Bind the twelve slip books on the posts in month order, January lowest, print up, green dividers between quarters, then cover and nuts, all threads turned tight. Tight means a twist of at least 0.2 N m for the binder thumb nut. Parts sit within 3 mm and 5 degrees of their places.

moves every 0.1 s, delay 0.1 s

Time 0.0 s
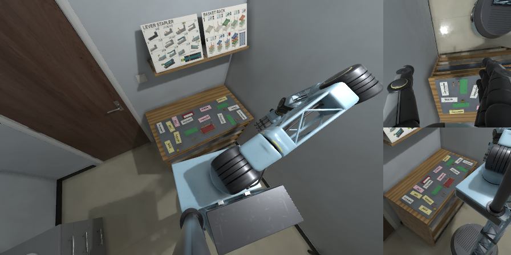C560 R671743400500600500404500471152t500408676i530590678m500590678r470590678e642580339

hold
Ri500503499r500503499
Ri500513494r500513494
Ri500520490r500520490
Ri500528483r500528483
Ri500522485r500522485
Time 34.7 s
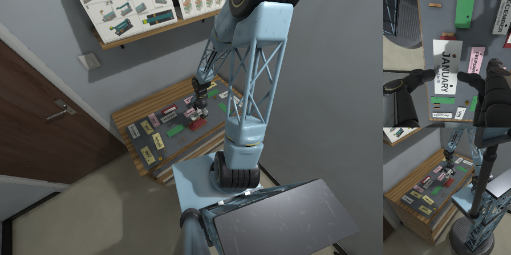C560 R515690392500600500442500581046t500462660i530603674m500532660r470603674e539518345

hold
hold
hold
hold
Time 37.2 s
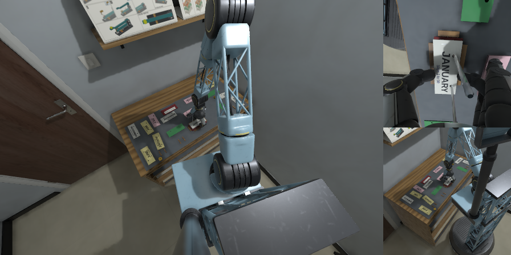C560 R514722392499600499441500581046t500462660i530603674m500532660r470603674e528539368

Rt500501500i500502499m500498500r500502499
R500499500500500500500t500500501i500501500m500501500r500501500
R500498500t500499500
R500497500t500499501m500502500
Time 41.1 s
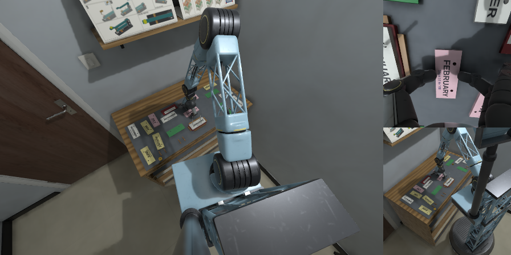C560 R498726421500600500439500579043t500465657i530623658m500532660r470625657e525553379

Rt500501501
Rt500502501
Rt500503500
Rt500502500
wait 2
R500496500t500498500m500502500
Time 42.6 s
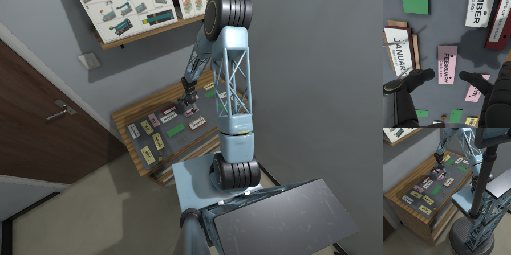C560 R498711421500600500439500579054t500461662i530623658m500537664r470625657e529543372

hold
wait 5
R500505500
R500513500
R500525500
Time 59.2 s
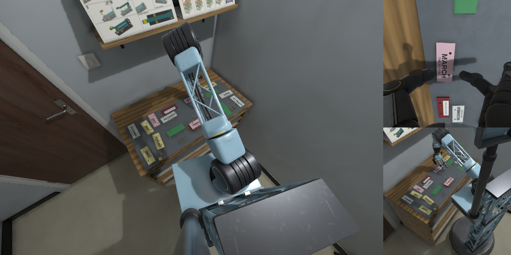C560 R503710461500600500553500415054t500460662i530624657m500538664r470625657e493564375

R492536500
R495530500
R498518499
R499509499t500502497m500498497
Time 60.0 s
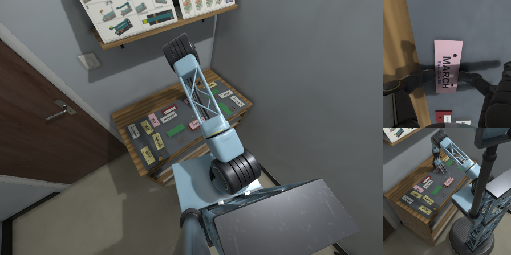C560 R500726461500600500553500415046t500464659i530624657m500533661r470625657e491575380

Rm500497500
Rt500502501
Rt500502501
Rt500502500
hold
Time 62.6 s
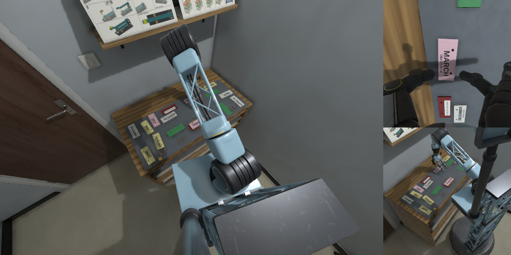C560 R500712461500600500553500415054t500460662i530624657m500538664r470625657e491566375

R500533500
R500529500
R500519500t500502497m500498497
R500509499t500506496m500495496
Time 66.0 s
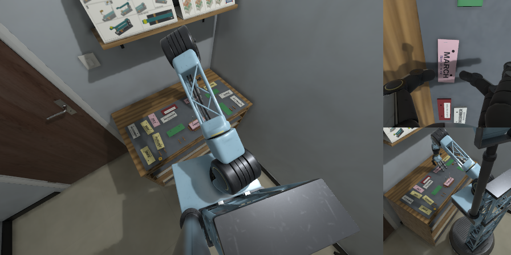C560 R500716461500600500553500415052t500462661i530624657m500538665r470625657e491568376

R500519500t500501498m500498497
R500510499t500505497m500495495
R500505499m500495496
Rt500503498m500496498
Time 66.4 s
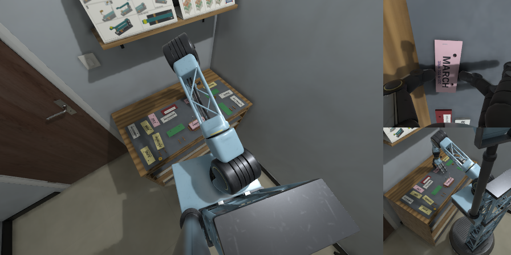C560 R500725460500600500553500415046t500464659i530624657m500534661r470625657e491575379

R500500500m500496499
R500500500m500497500
Rt500501501
Rt500502500
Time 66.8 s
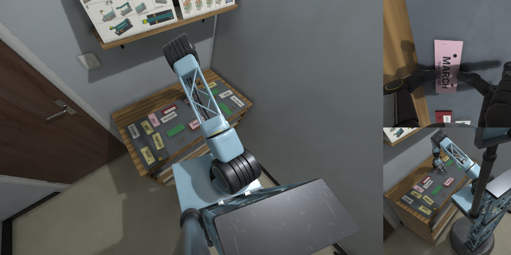C560 R500726460500600500553500415041t500466657i530624657m500531660r470625657e491575379

Rt500502500
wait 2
R500497500t500497500m500504500
R500492500t500493504m500507504
R500482500t500494503m500507504
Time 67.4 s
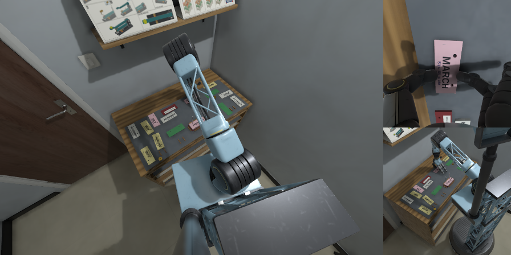C560 R500725460500600500553500415039t500468658i530624657m500530660r470625657e491575379

R500473500
R500471500
R500474500
R500484500
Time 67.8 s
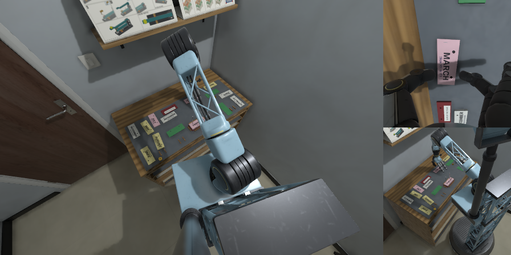C560 R500716460500600500553500415051t500462661i530624657m500537664r470625657e491568376

R500492500
hold
hold
hold
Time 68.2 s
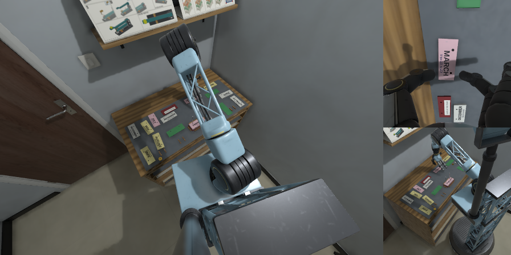C560 R500711460500600500553500415052t500462661i530624657m500537664r470625657e491565374

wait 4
R500505500
R500513500
R501525500
R500533500
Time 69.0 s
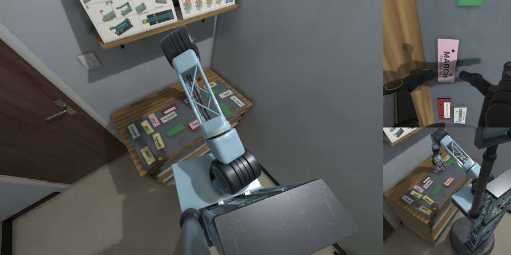C560 R500715460500600500553500415052t500462661i530624657m500537664r470625657e491567375

R500529500
R500519500t500501498m500499497
R501509499t500506497m500495496
R500505500t500505497
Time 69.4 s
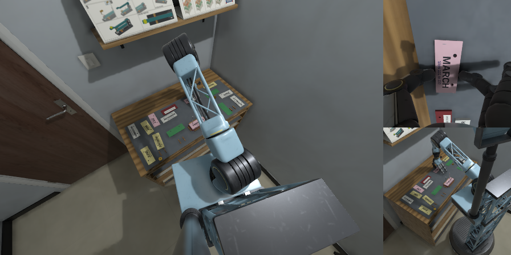C560 R500726460500600500553500415050t500462660i530624657m500536663r470625657e490575379

Rm500495498
Rt500497502m500500499
Rt500499502i500497502m500497499r500497502
Rt500501501i500493506m500495498r500493506
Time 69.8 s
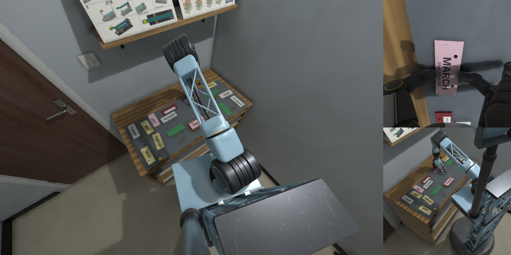C560 R500726460500600500553500415046t500464659i530624657m500534660r470624657e491576380

Rt500504498i500492506m500494498r500493506
R500499499t500504497i500492506m500494498r500492506
R500495500i500492506r500492506
R500488500i500492505r500492506
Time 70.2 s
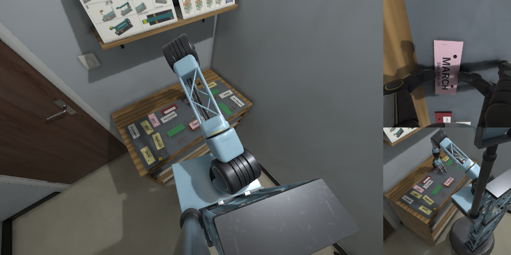C560 R500726460500600500553500415046t500463659i530615664m500533660r470616664e491575380

R501474499500499500500i500492505r500492505
R501461496500495500500i500492505r500492505
R502452489500486500500i500492505r500492505
R504449482499476500500i500492504r500492505
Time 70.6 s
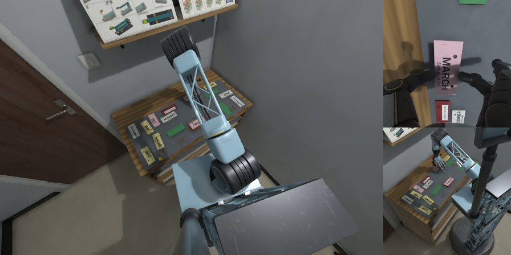C560 R501711458500600501561501421046t500463659i530604671m500533660r470605671e492563374

R506449475499467500500i500492504r500493504
R507451470499460500500i500493504
R507461467499456500500e529453475
R507472465499454500500
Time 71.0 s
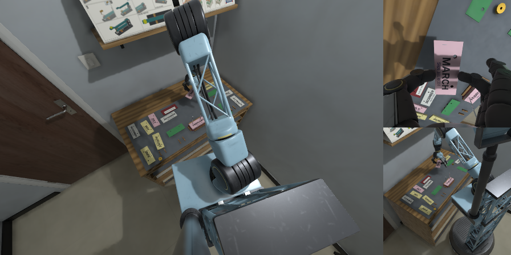C560 R503693448500600501591501458046t500463659i530597675m500533660r470599675e499547366

R507486465499453500500r500498501
R507495465499453500500
R507499465499453500500
R507500465499453500500
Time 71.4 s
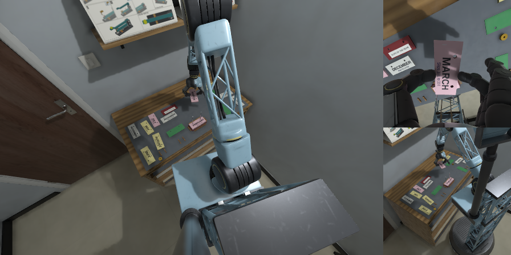C560 R506688431500600500594500535046t500463659i530595676m500533660r470597676e514531356

R507501465500454500500
R507501465500454500500
R507501465499453500500
R508501465499453500500
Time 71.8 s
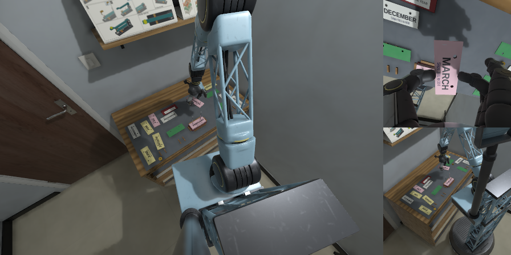C560 R509688418500600501557499582046t500463659i530595676m500533660r470597676e521526353

R508502465499454500500
R507502465499454500500
R507502466499455500500
R507502468499457500500e524493492
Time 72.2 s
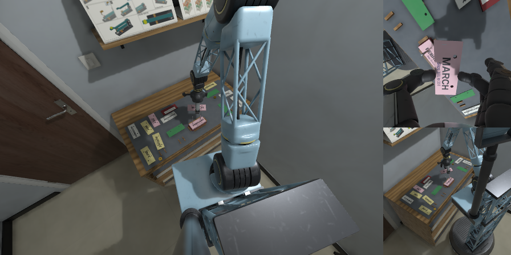C560 R512689403500600501490499600046t500463659i530595676m500533660r470597676e531521348

R505501473499464500500
R504501479500473500500
R502500488500484500500
R501500495499493500500
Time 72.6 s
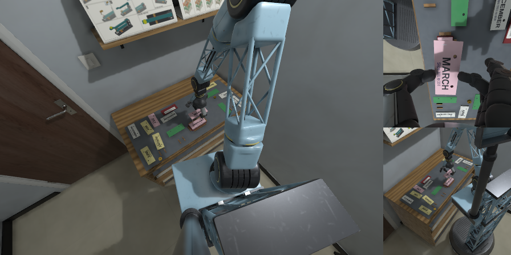C560 R514690392500600501444500583046t500463659i530595676m500533660r470597676e538518345

R501500499
hold
hold
hold
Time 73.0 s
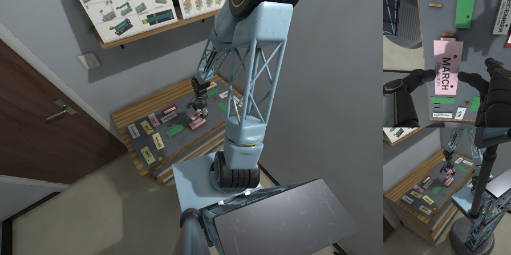C560 R515690392500600500442500581046t500463659i530595676m500533660r470597676e540518345

hold
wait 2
R500503499502500501500
R499506499503499502500
R499507499
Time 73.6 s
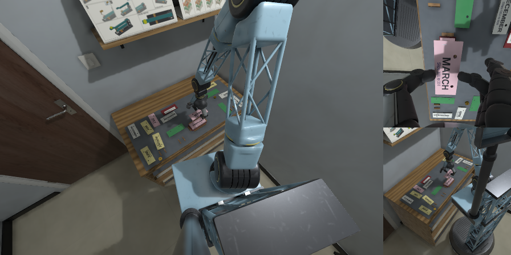C560 R515691392499600502442498581046t500463659i530595676m500533660r470597676e539518345

R500507500
R500507500t500503499m500493497
R500507500
R501505500
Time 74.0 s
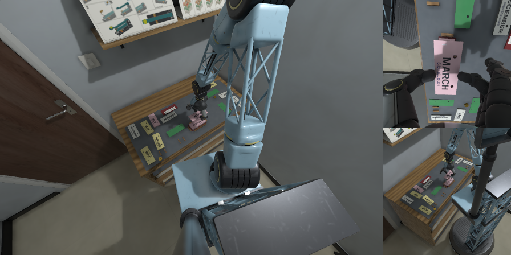C560 R514694392498600502441497581046t500463659i530595676m500533660r470597676e539520347

hold
hold
R500500499
hold
R500500500
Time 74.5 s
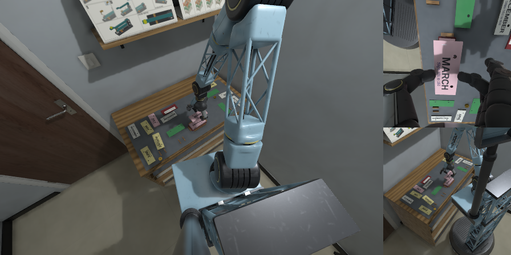C560 R514695392498600502441497581046t500463659i530595676m500533660r470597676e538520348

R500500500
R500503500
R500508500
R500519500
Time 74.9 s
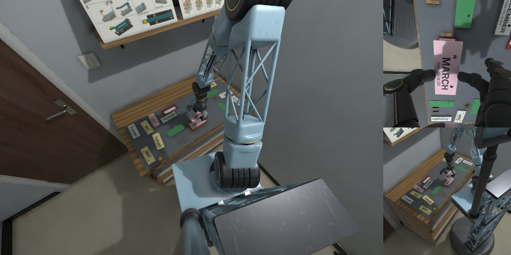C560 R514696392499600502441497581046t500463659i530595676m500533660r470597676e538521350

R500528500
R500534500
R500534499
R501533499
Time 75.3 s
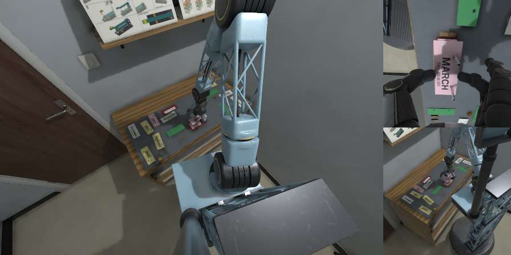C560 R514708392498600502441497581046t500463659i530595676m500533660r470597676e534528357

R501531500
R500523500
R500513500t500503499m500495498
Rt500501500m500498500
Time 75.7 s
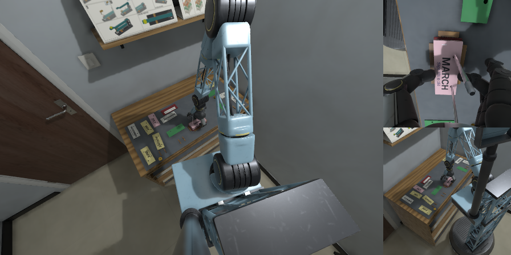C560 R514720392498600502441497581046t500463659i530595676m500533660r470597676e528537366

Rt500500501m500501500
R499498500t500499500
Rt500499501m500502500
R500498500t500497504i500508496m500504504r500508496
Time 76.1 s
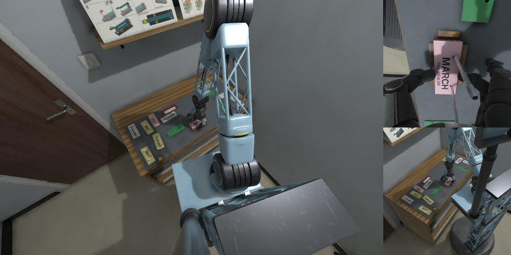C560 R514720392498600502441497581047t500462660i530595676m500533660r470597676e527538367

Rt500498503i500515492r500514492
Ri500517490m500503504r500519488
Ri500516489r500517488
Rt500501499i500514489m500499500r500512491
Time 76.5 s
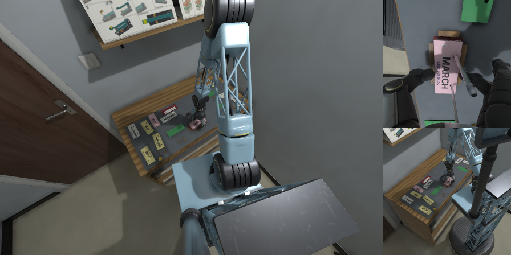C560 R514719392498600502441497581054t500460663i530612667m500538664r470615665e527538367

R500494499i500512491m500499499r500509493
R499487499
R497478499i500504497r500503497
R492474498
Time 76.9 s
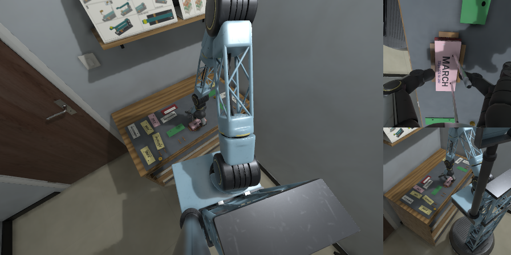C560 R514714392498600503441497581052t500461662i530624657m500536664r470623659e529534363

R479482493r500503497
R465493487
R453499483499500499500
R446500481
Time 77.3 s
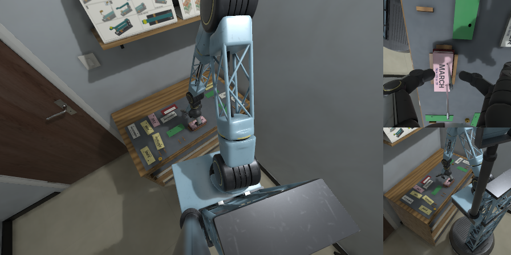C560 R503709388498600502441497581052t500461661i530625657m500536663r470622660e525530358

R442500479499500499500r500504496
R442500479
R450500483499500500500
R462499486499500500500
